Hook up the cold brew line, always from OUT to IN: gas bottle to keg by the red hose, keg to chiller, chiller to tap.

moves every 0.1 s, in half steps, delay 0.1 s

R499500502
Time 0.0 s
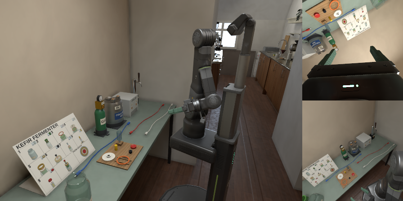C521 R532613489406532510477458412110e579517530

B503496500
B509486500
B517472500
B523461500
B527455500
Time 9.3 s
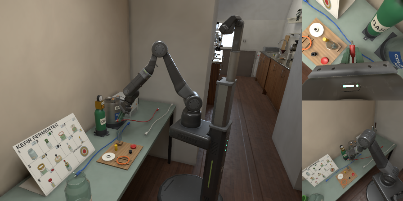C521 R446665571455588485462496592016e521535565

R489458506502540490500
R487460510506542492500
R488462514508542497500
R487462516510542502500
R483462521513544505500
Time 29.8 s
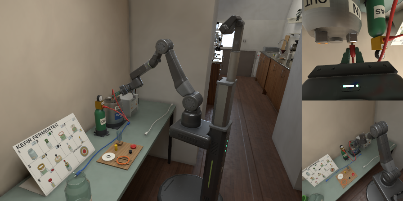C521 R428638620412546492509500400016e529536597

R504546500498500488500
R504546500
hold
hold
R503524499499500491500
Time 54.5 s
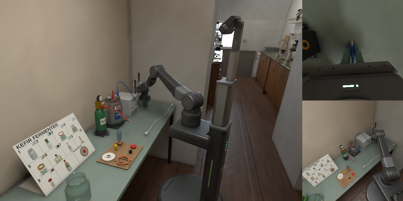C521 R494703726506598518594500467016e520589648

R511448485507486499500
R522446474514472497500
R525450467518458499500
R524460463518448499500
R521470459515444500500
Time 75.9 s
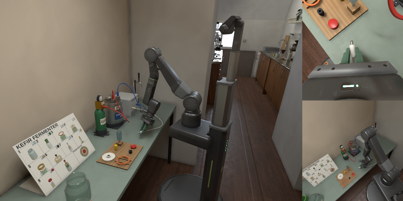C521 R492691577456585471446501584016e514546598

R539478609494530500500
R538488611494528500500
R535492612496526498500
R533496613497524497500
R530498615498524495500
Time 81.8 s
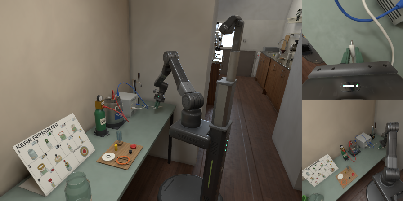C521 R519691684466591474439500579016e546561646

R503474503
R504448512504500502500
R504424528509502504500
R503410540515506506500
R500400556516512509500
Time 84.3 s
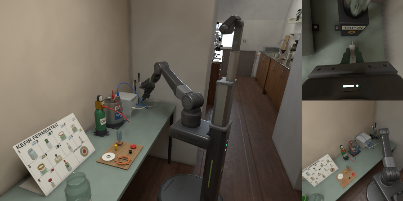C521 R484695739463586534533478592016e528584651

hold
hold
hold
R495496502502502501500
R487494505
R482494506499502502500
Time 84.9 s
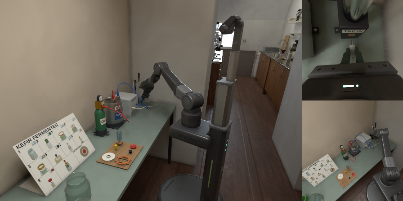C521 R482695740463586535533477591016e527585651

R482498506
R483500504
R483500504
R483498504
R481498505
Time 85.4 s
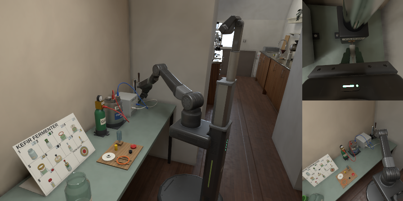C521 R478695742462586534534478592016e525588651

R469496507504500502500
R459492509507498505500
R456490507507498509500
R450488510
R458486508507496509500
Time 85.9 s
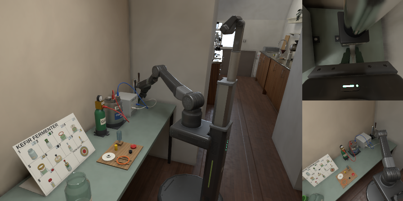C521 R475695742463586535534478591016e524591651

R458486508
hold
hold
R474490506504500506500
R488494504503500503500
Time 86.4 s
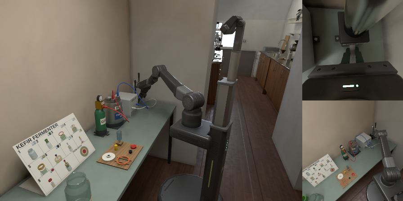C521 R475695742463586535534477591016e524591651

R497496501501502503500
R503498499499502502500
R503498499500500500500
hold
hold
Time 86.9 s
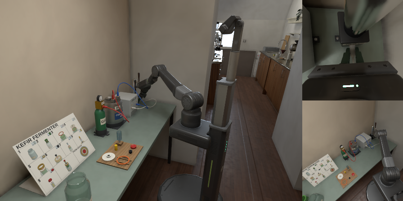C521 R475695742463586535534477591016e524590651

R499498497500500500516
R497498497
R499496497
hold
R503494499
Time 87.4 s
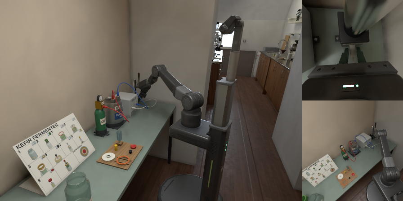C521 R475695743463586535534478591032e524590651

R504492495
R515490491
R529484484
R548476474497502501500
R560466465493502501500
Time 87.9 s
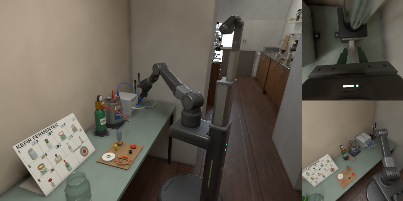C521 R481691740463586535535478591032e527583650

R573456455482502506500
R582446450472500510500
R586438449473498513500
R587436452485498511500
R588438455501500503500
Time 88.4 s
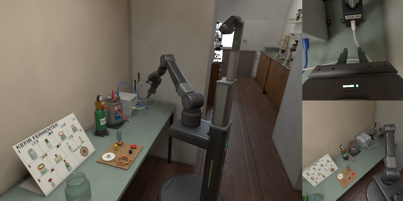C521 R504677727456588519536497593032e544564647

R589442457515500495500
R587450463522498490500
R583458468525500487500
R567470474517500490500
R550480480509500495500
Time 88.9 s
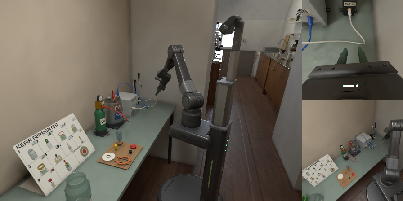C521 R526665718462586535535479591032e555546635

R526492489
hold
hold
hold
hold
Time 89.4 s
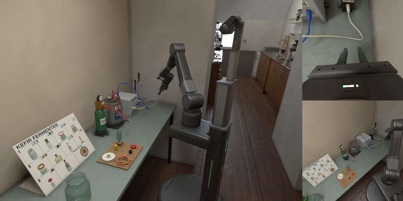C521 R529664717463586536535477591032e557544633

hold
hold
hold
hold
hold
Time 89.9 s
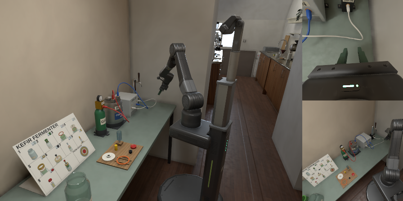C521 R529664717463586536535477591032e557544633

hold
hold
hold
hold
hold
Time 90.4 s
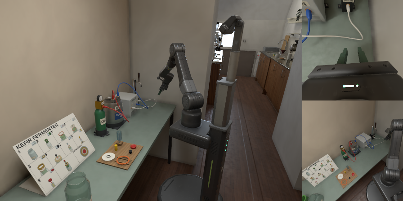C521 R529664717463586536535477591032e557544633

done
